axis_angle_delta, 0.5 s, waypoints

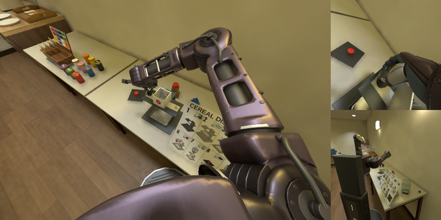R 576 -45 182, 1 0 -100, 88 -48 1, 15, tips 21 37 98, 19 65 106, 5 65 105, -8 33 55, -18 33 50. Base. Camera 127 -20 637, 54 -14 -83, -25 -97 0

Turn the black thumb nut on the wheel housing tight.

position: -1.1 0.2 -0.3; rotation: -0.02 0.03 1.00 28.6; gripper: 6.5; thumb: -2.3 -5.0 0.2; index: 0.1 -0.1 -0.1; middle: 0.0 0.0 0.0; ring: 0.0 0.0 0.0; little: 0.0 0.0 0.0
base: 0.0 0.0 0.0
